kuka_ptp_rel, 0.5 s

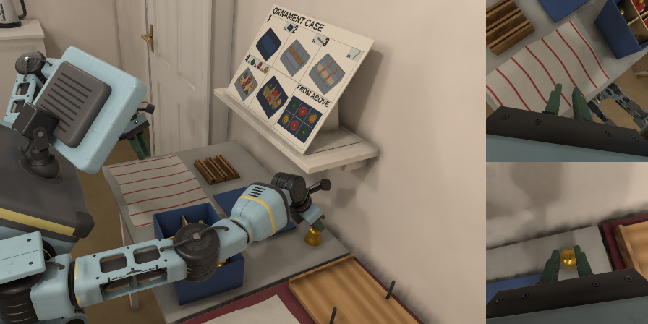R joints 128 12 -80 36 -114 63 -154, 844 -199 844, 61 0 -80, 1 -100 1, 28. L joints 13 121 44 127 121 -60 6, 450 224 931, 25 -33 -91, -75 -66 3, 22. Torso joints 231. Base. Camera 196 -871 1587, 42 74 -52, 89 -46 7

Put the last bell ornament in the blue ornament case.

R: PTP_REL {A1 -0.09, A2 -0.07, A3 0.08, A4 -0.24, A5 0.13, A6 -0.11, A7 -0.24}
R: GRIP(0.0)
L: PTP_REL {A1 -0.06, A2 0.04, A3 0.00, A4 -0.05, A5 0.01, A6 0.02, A7 -0.03}
